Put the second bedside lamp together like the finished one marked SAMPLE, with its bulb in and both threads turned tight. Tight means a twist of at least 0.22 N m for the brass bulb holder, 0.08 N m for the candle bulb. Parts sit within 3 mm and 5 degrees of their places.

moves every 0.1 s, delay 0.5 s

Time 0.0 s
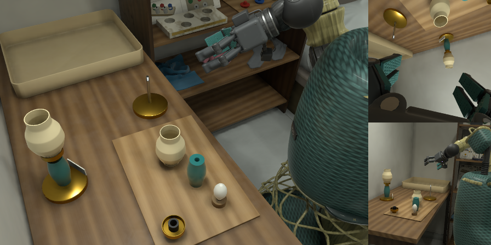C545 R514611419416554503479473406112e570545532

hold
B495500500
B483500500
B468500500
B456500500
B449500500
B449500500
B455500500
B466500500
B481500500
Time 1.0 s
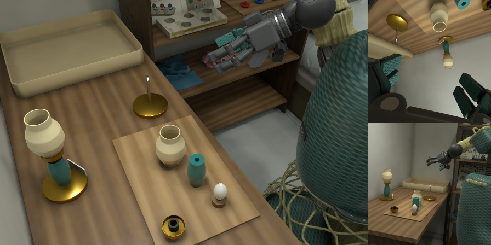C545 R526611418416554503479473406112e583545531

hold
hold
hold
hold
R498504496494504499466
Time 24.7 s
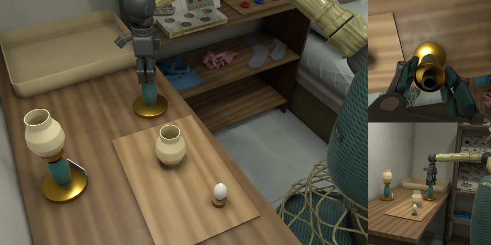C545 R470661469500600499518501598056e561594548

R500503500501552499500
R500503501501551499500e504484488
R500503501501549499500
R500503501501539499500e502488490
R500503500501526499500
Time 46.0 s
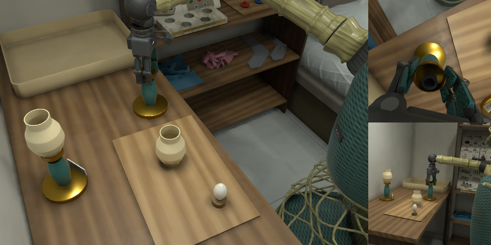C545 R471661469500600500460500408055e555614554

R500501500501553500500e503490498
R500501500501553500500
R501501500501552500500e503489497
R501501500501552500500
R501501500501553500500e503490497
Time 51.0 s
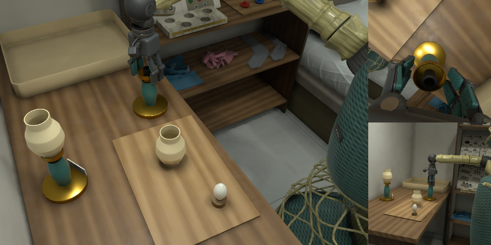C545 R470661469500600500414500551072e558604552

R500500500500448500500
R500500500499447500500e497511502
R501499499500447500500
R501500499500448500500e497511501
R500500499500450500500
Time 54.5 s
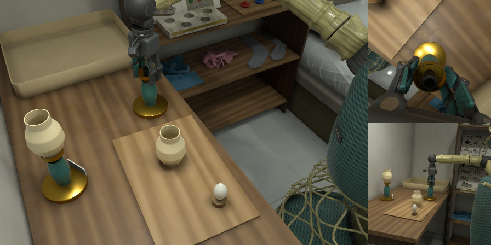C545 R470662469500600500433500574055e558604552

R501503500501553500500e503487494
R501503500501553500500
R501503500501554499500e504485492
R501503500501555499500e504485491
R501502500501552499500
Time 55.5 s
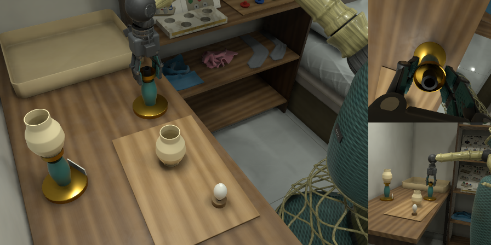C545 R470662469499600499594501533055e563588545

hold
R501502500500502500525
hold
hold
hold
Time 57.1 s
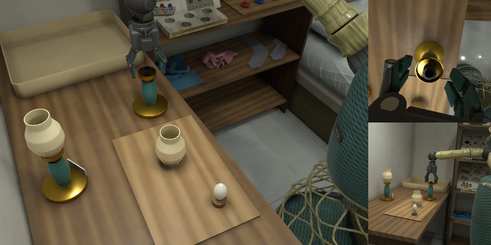C545 R473653465500600499593501536080e564584543

R526499452499468499500e487501481
R526501452499467499500e486502480
R526503451500467499500e484504478
R526504452500468500500e484505476
R526506452499468499500e484505475
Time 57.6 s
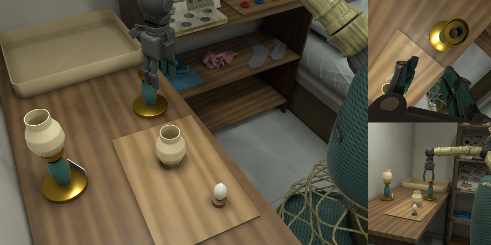C545 R485647444499600501560500580058e561582537

R526507453499468499500e483506473
R525508453500468500500e483507471
R525510453500467500500e482510469
R526512453499467499500e482511468
R525515454499468499500e482513467
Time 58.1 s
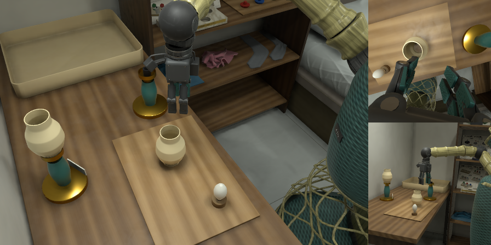C545 R499647418499600501503499600058e553583525

R524518456499468500500e483515466
R523523459499468500500e483518468
R519526465500470500500e484520471
R513525476500477500500e487519479
R508521487499484500500
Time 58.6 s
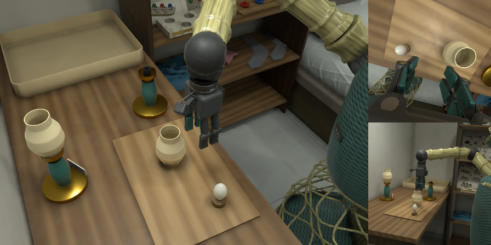C545 R515653390500600500440500580058e542589504

R504512495499492500500
hold
hold
hold
R500510501
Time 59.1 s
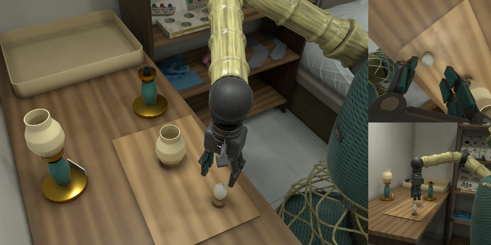C545 R524665373500600501409499542058e536596492

R500521501e495510500
R500530500e493515499
R499531500e493516498
R500526500
R500518501500500500500
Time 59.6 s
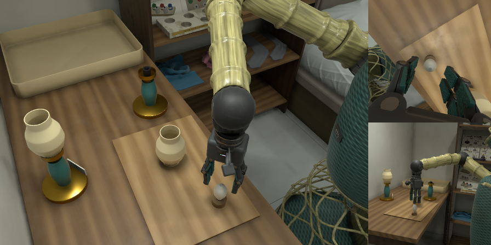C545 R525668371500600500406500535058e535598491

R501509500
hold
hold
R500499500500500500471
hold
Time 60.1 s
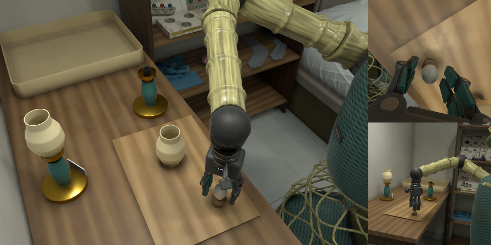C545 R525682372500600500407500536058e532605490

R500500500
hold
hold
hold
R500490500500500500497
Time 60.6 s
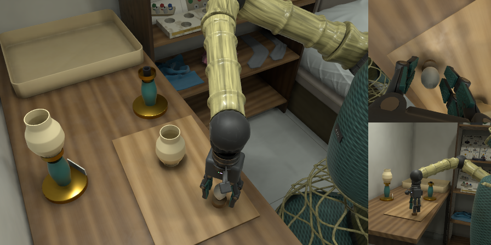C545 R525684372500600500407500536052e532605490

R499477501e504491503
R498464505500498500500e506488508
R495457510500495500500e508485512
R490455518500494500500e510485519
R485458526500493500500e510488525
R482464533500493500500e510492529
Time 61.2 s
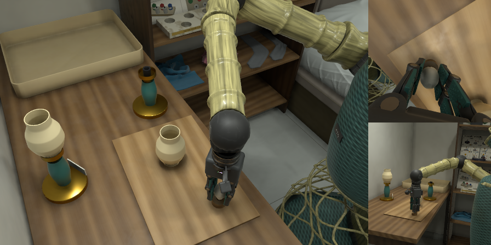C545 R525681372500600500407500536031e533603491

R480468536501493500500e510495530
R479473539501494499500e510498531
R478475540500494499500e510500532
R477478542500493500500e510501531
R476481543501493500500e510503530
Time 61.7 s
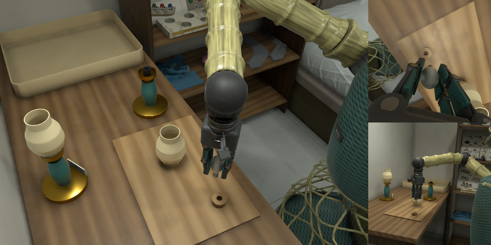C545 R520659381500600499403500526031e538597502

R476483543501494500500e509504528
R475485543501494500500e510504528
R475486544500493501500e510505527
R476487544500493500500e510506526
R476489545501494500500e510506523
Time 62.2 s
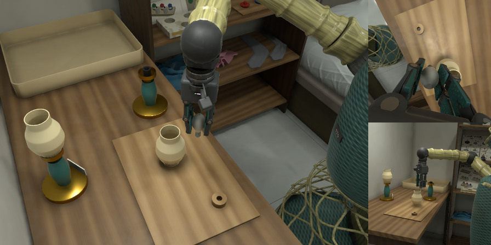C545 R508645403500600499401500514031e543597520

R475491545501494500500e510506522
R475492544501493500500e513498520
R475493545500493500500e516491518
R475495545500493501500e514496518
R475497545501494501500e509505517
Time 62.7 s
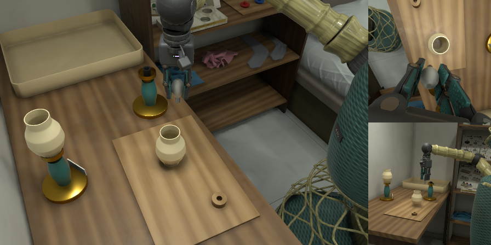C545 R494637427500600499400500501031e548601534

R475501544501494500500e506509515
R478504540501494500500e508503512
R483508530500495501500e509495509
R490509519500497501500e506496506
R495506508
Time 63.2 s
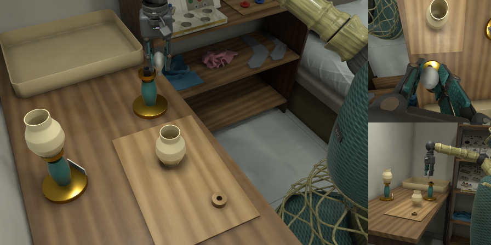C545 R480634452500600499401500489031e554601545

hold
R500500500501500500500
R501499499
R500501499
R500507500
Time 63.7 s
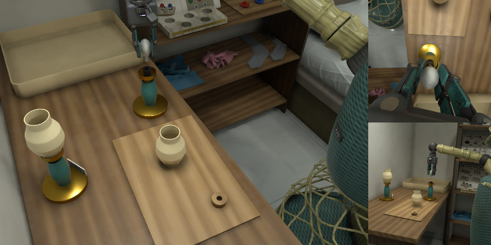C545 R471637468500600499402500481031e557601549

R501514500
R501515500
R500513500
R500510500
R500509500
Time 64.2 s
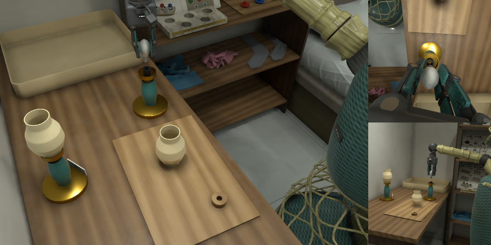C545 R471637468500600500402500480031e557601549

R501509499e499507503
R501508499
R500505499
hold
hold
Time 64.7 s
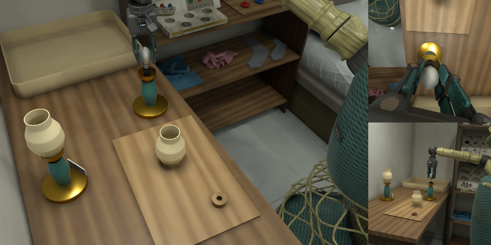C545 R471645469500600500402500480031e557603550

R500502500500508500500
R500502500500518500500
R500502500500532500500e502495499
R500502500500543500500
R500502500500548500500e503491498
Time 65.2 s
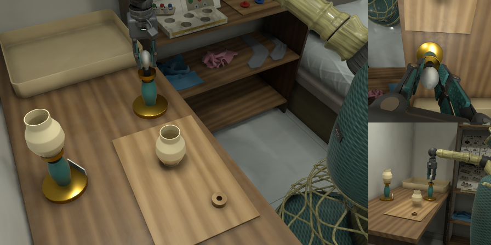C545 R471647468500600500402500480031e557605551

R500502500500550500500
R500502500500550500500e504489497
R500502500501550500500
R500502500500550500500e503489496
R500502500500550500500
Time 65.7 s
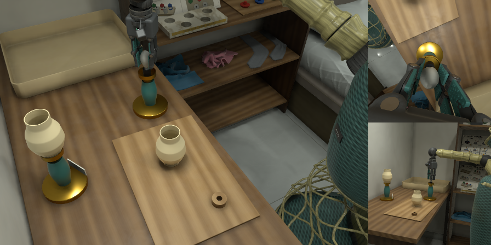C545 R471647468500600500405500532031e558602550

R500502501500550500500e504489496
R500502501500550500500
R500502501500549500500e504488495
R500502501500549500500
R501502501500550500500e505486494
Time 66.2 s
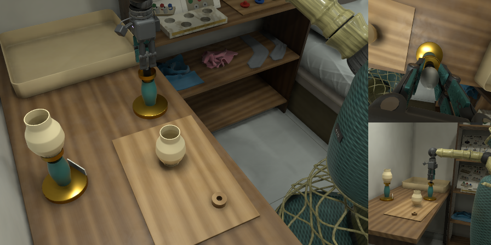C545 R470647469499600500478500597031e561594548

R501502501501550500500
R501502501501550499500e505486492
R501502501500550500500
R501502501500550500500e506485492
R501502501501548500500
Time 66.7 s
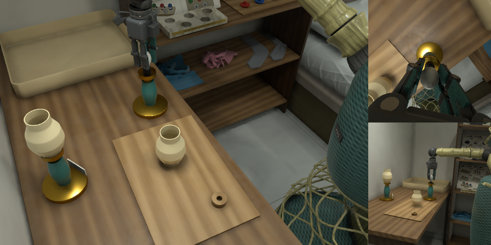C545 R470648469499600499564501577031e564587545

R501502501501537500500e504488492
R501502501501524500500
R501502501500512500500
R501502501500505500500
hold
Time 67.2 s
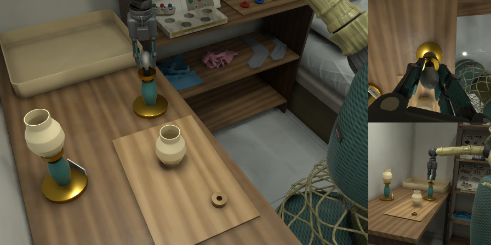C545 R470648469500600500600500496031e567578540

hold
R501502501500499500516
hold
hold
hold
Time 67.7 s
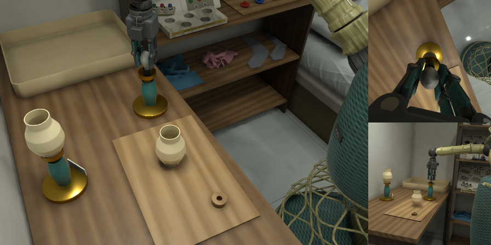C545 R471648469500600500596500473031e568576539

R500498499501499500500
R500497498501492500500
R500496498500482500500e497506504
R500497499500466500500e495513509
R500499500500453500500
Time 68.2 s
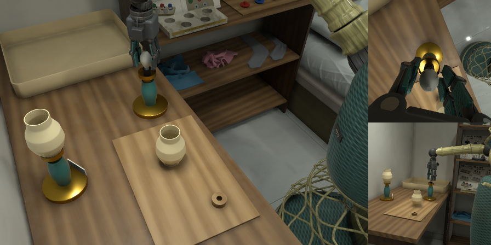C545 R471649469500600500596500473047e568577540

R500500499500447499500e493518510
R500500499500447499500
R500501500500447500500e494518510
R500500500499447500500
R500500500500448499500e494517507
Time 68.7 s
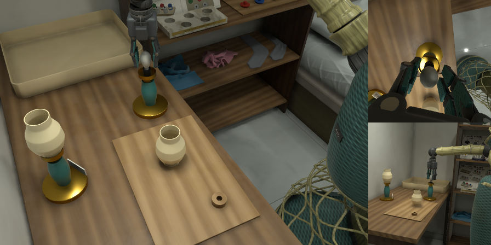C545 R471647469500600500598500520047e566580542

R500500499500448500500
R500501499500447500500e494516506
R501499499500447500500
R500500500500447499500e494515505
R500499499500447500500
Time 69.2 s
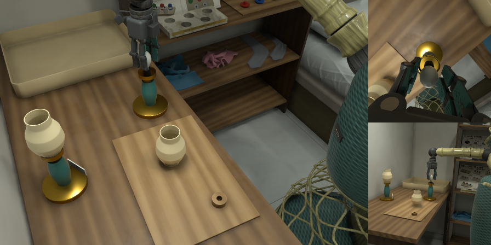C545 R471647469500600500536500593047e563590547

R500501500500448500500e495514504
R501500500500448500500e495515504
R500500500500447499500
R500500499500447499500e495512502
R500500498500448500500
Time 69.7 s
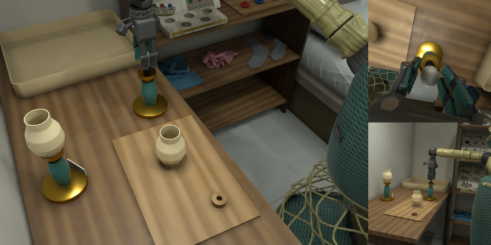C545 R471647469500600500442500581047e560597549

R500500499500448500500e496513503
R500500500500447500500
R500500500500447500500e496512502
R501499499500447500500
R500500499500447499500e496511501
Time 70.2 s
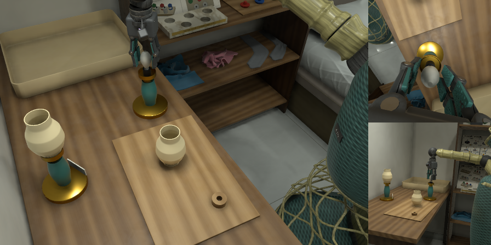C545 R471647469500600500400500506047e558603551

R500500500500448499500
R500501499500448500500e497511502
R500500499499449500500
R500499500500460500500e497509501
R500500500500473500500
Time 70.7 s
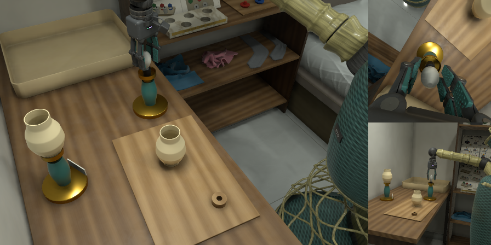C545 R471647469500600500448500414047e555610552

R501500499500486500500
hold
hold
R500500500500501500482
hold
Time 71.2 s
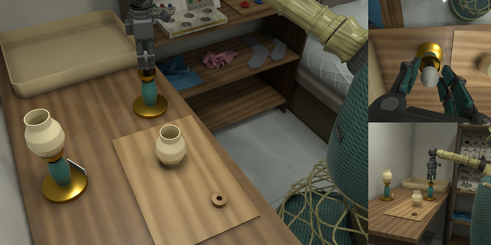C545 R471647469500600500525500403047e554614552

hold
hold
hold
R500500500500507500496
R500501500500516500500
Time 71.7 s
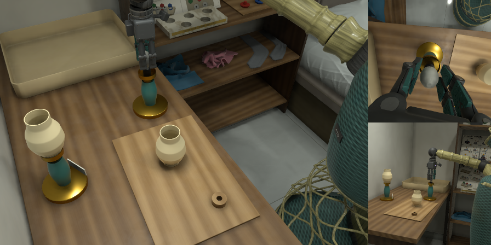C545 R471647469500600500528500404032e554614552

R500501500500531500500e501496499
R500501500500545500500
R500501500500552500500e502493499
R500501500501553500500
R500501500500553500500e503491499
R500501500501553500500
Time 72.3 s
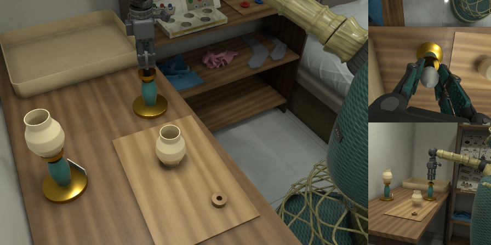C545 R471647469500600500517500401032e554613552

R500501500501552500500e503491498
R500501500500552500500
R500502501500553500500e504490499
R501502500501553500500e503490498
R501502500501553500500
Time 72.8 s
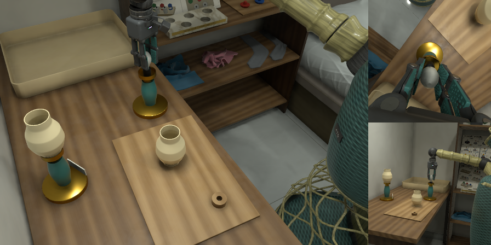C545 R471647469500600500432499427032e556609552

R501502500500553500500e504489498
R501502500500553500500
R501502500500553500500e505488497
R501502500501552500500e505489497
R501502500501552500500
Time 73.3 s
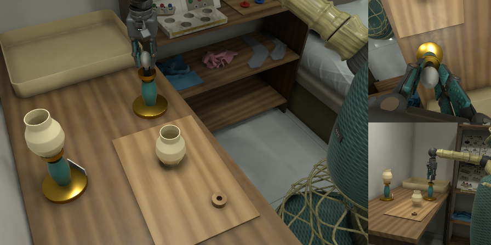C545 R470648468500600500403500526032e558602550

R502502500500553500500e505487496
R502502500500553500500
R502502500500553500500e505486495
R501502500501553500500
R501502500501552500500e504485492
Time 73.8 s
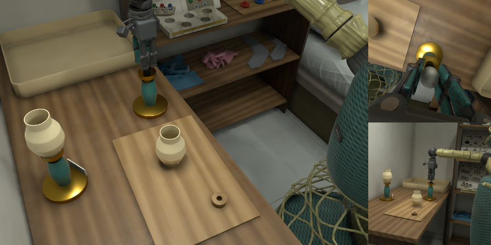C545 R470648469500600500469500595032e561595548

R501502500501552500500
R501502500500553500500e505485491
R501502500500554499500e505485491
R501502500500554499500e505483489
R501502500501543500500
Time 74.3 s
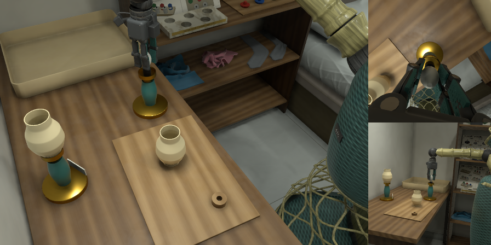C545 R470648469500600500562501578032e564587545

R501502500501528500500e503490493
R501502500501515500500
hold
hold
R501502500500499499516
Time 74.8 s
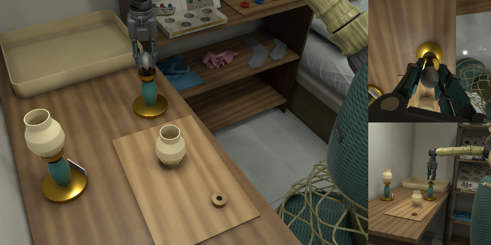C545 R470648469500600499600500492031e567578540

hold
R500500500500500500500
R500499499
R501499499500499500500
R500499500500493500500
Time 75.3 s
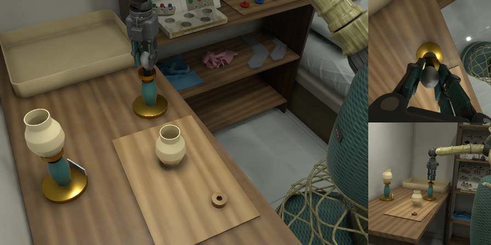C545 R471648469500600500596500473032e567577539

R500497500500485500500e498507505
R500497500500469500500
R500499500500454500500e495516510
R500500499499448500500
R500501500499447500500e493518510
